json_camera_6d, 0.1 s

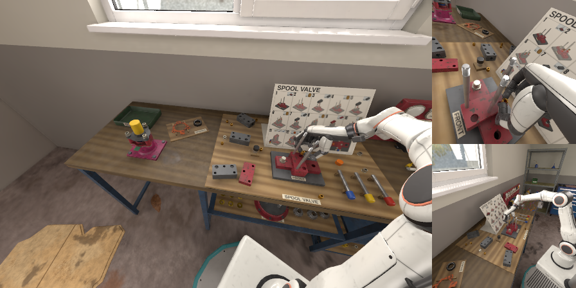R 407 47 683, -24 75 61, -49 -64 59, 1, tips 25 50 154, 26 82 156, 9 64 89, -14 61 79, -31 59 72. Base. Camera 607, 0 -69 -73
{"arm": {"position": [0.407, 0.047, 0.683], "rotation": [-0.839, 0.160, -0.521, -0.490, -0.638, 0.594], "gripper": 0.001, "thumb": [0.025, 0.050, 0.154], "index": [0.026, 0.082, 0.156], "middle": [0.009, 0.064, 0.089], "ring": [-0.014, 0.061, 0.079], "little": [-0.031, 0.059, 0.072]}, "base": [0.000, 0.000, 0.000]}

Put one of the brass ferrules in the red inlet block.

{"arm": {"position": [0.404, 0.052, 0.686], "rotation": [-0.839, 0.160, -0.521, -0.490, -0.638, 0.594], "gripper": 0.000, "thumb": [0.026, 0.062, 0.148], "index": [0.028, 0.070, 0.150], "middle": [0.009, 0.063, 0.089], "ring": [-0.014, 0.062, 0.079], "little": [-0.031, 0.059, 0.073]}, "base": [0.000, 0.000, 0.000]}
